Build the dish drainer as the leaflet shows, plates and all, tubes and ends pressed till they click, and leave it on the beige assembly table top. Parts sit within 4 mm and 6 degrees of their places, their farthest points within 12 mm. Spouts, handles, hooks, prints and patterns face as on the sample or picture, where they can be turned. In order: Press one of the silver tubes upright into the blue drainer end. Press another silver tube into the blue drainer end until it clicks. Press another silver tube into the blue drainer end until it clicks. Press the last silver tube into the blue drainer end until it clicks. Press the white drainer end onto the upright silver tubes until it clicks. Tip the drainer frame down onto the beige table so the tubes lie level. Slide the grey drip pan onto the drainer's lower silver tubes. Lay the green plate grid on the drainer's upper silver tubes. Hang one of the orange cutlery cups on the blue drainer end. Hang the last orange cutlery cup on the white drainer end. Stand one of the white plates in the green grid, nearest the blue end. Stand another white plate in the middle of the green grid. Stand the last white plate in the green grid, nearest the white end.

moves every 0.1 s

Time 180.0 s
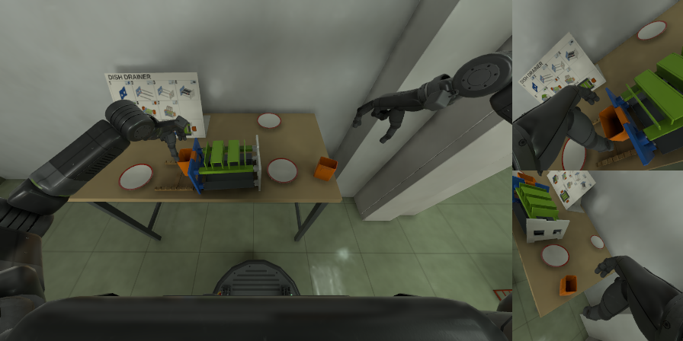C553 R585585350499600500443500582071t515504624i524589625m506589625r490540566l478539560e633550262 L432610358502600500507500400083t515503625i523404626m507404625r490460566l479461560e380582276 E500552

L500498499
hold
L500499500
R499500499t500497500i499503500m500503500 L499499500
R498505501500497500500t500492500i499508500m500508500 L497496499500502500500
R495513503500494500500 L494491497500506500500
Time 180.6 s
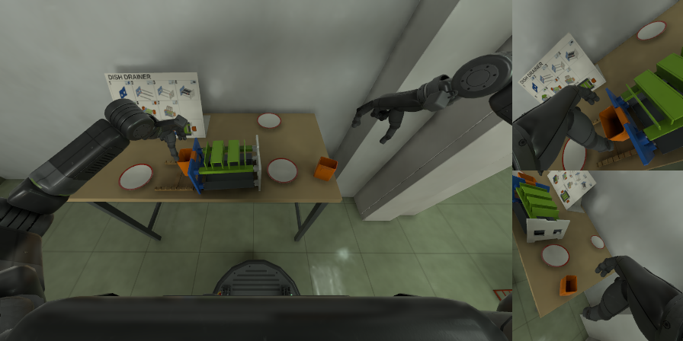C553 R585586350499600500442500582077t515501625i524593625m506593625r490540566l478539560e633550262 L431610358502600500506500400083t515503625i523404626m507404625r490460566l479461560e380582276 E500552

R492525506500490500500i500504500 L490485495500511500500
R489534508500486500500 L487480494500514501500
R487541510501483500500 L484476494500517501500
R486542511501482499500 L484475493500518500500
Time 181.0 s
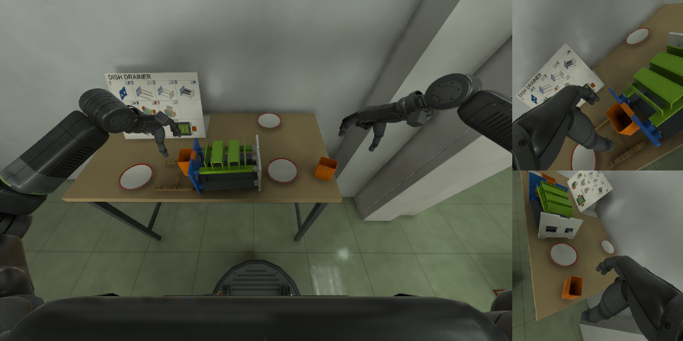C553 R581599353499600500428499569086t515496624i523597625m506597625r490540566l478539560e631554268 L427603356501600500487500401083t515503625i523404626m507404625r490460566l479461560e376576273 E500552

R486542510501483499500 L483474493500518500500
R487540510500483500500 L483474492500518500500
R489534508500486500500 L484475493500518500500
R491527506501488500500e490510515 L485477493500517500500
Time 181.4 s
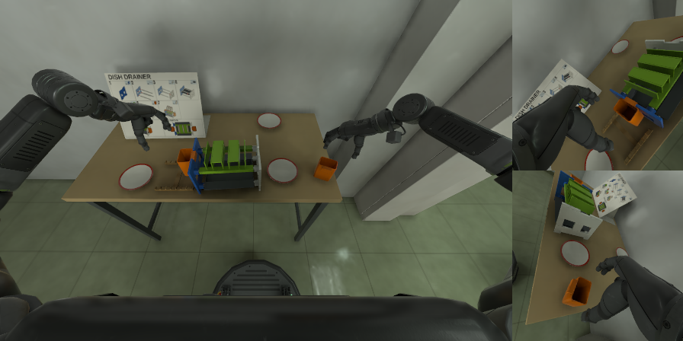C553 R576616357500600500414500551086t515496624i524597625m506597625r490540566l478539560e626561276 L420593353501600500463500407083t515503625i523404626m507404625r490460566l479461560e372571268 E500552

R494519504501491500500 L487480494500515500500
R496514503500494500500 L490483495501512500500
R497509501500496500500 L493488496500509501500
R498505500 L494491496500506501500
